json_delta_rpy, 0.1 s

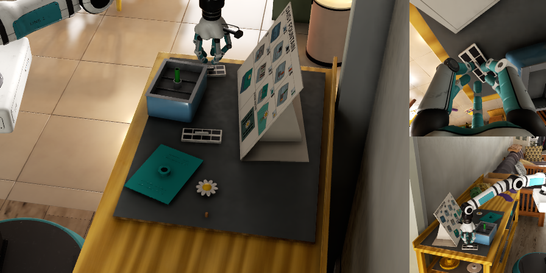R 681 410 74, -1 0 -100, -100 -3 1, 32, tips 0 -24 147, 22 -7 146, 14 19 146, -14 19 146, -23 -7 146. Base. Camera 588 -1390 1338, 3 75 -67, 100 -4 0

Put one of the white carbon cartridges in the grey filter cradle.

{"arm": {"position": {"x": -0.1, "y": 0.2, "z": -3.7}}}
